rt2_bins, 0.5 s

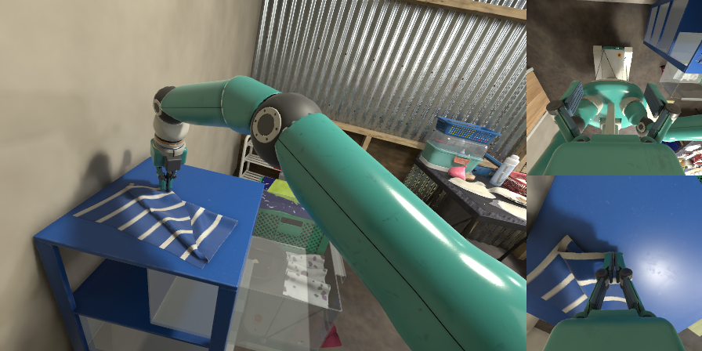R 561 -635 902, 18 -22 -96, -75 -66 0, 3. L 439 -7 1212, 0 0 -100, 0 -100 0, 96. Camera 298 -130 1257, 3 -88 -47, -97 -13 19

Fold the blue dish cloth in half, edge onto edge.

0 142 161 189 95 127 177 240 128 128 128 128 128 128 0
